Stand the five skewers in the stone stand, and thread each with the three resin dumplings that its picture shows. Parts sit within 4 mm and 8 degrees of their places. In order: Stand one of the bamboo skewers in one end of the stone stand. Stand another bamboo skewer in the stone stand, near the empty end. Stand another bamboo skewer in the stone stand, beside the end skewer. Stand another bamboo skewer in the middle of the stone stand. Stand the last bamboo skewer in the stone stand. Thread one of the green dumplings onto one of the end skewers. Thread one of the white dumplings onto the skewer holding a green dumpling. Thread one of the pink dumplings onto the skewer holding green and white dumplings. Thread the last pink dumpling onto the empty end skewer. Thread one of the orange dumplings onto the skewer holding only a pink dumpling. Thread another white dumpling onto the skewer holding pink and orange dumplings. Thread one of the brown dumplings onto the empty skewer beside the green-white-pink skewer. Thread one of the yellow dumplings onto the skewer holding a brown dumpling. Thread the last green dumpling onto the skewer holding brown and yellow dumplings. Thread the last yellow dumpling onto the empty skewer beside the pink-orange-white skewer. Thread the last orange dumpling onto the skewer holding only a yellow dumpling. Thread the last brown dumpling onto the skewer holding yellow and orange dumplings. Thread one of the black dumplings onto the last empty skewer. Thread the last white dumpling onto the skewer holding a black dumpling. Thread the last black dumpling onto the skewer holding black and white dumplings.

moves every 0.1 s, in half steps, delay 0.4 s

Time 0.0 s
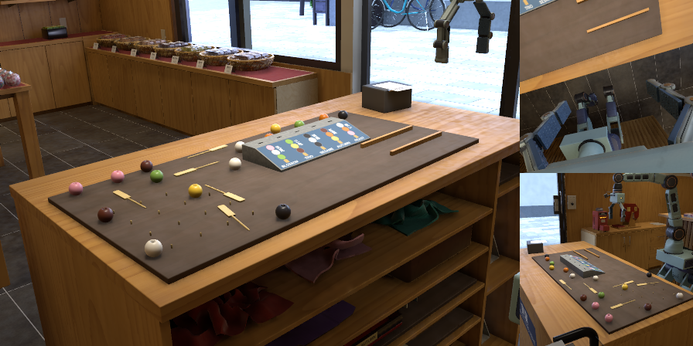C520 R605552547500600500578500563138e624486460

hold
R500494500
R500480500e500482500
R500464500e500464500
R500454500e500456500
R500450500e500458500
R500454500e500458500
R500462500e500458500
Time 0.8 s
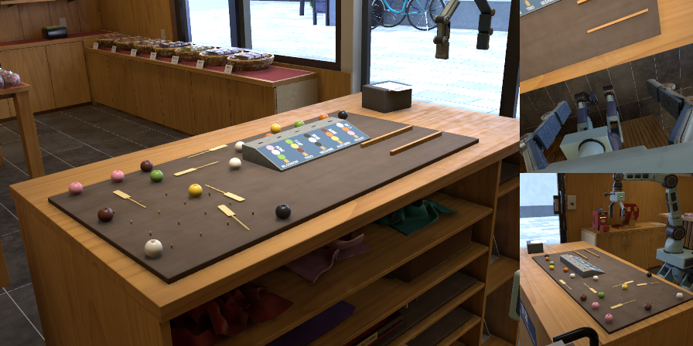C520 R605548547500600500578500563138e624485460

R500472500e500458500
Re500474500
hold
hold
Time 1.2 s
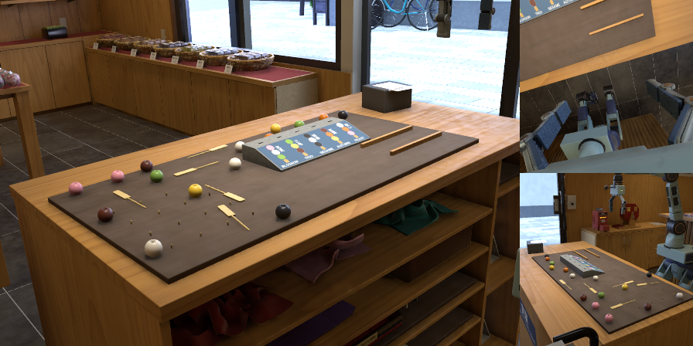C520 R605538547500600500578500563138e624476460

hold
R500498500
hold
B501502500
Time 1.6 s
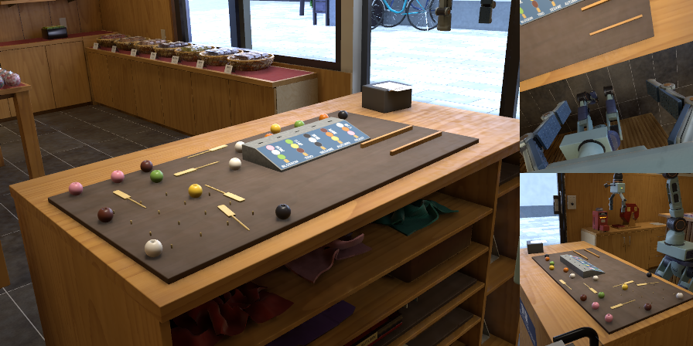C520 R605536547500600500578500563138e624470460

B502505500
B503509500
B504513500
B505516500
B506519500
B508522500
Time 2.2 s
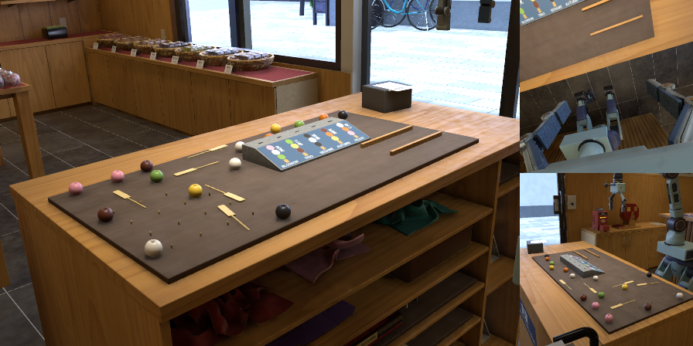C520 R605535546500600500578500563138e623470460

B509525500
B510528500
B510530500
B511532501
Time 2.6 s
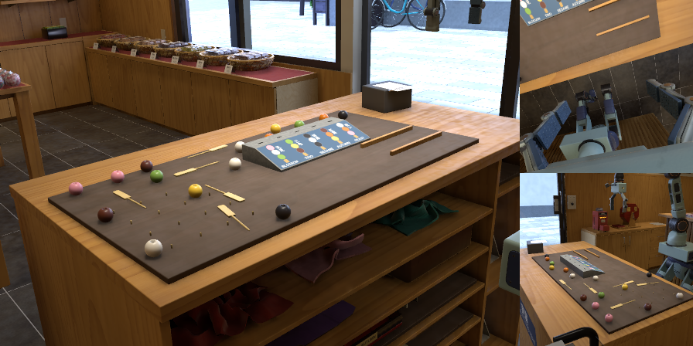C520 R598535544500600500578500563138e617470457

B512534501
B512536500
B512537500
B513538500
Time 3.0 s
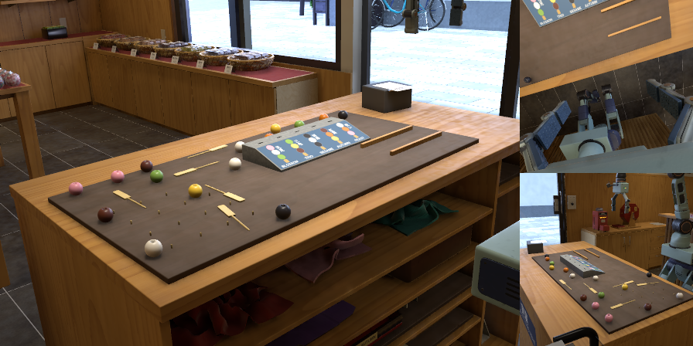C520 R586535540500600500578500563138e605470453

B513538500
B513538500
B513538500
B513537500
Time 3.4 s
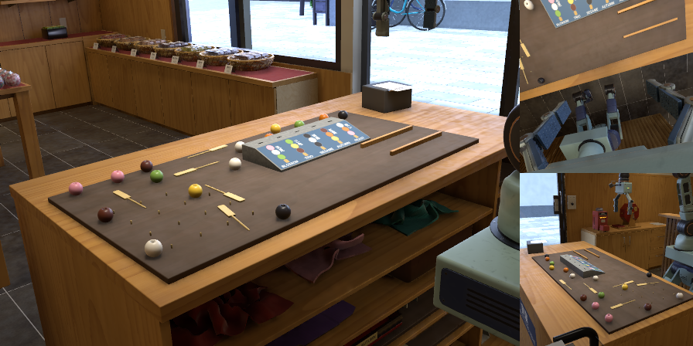C520 R570535534500600500578500563138e589470447

B513537500
B512535501
B511534501
B511532500
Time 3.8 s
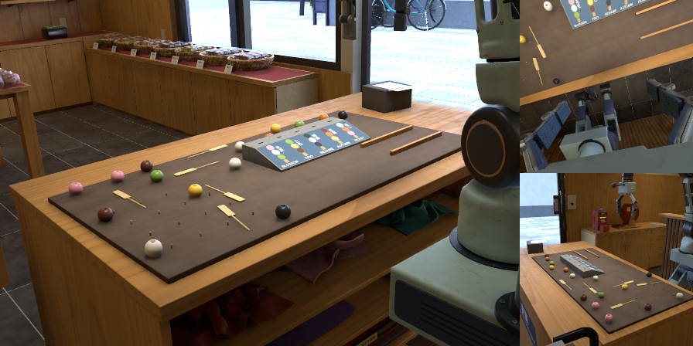C520 R554535528500600500578500563138e573470441

B511530500
B510528500
B508525500
B507522500
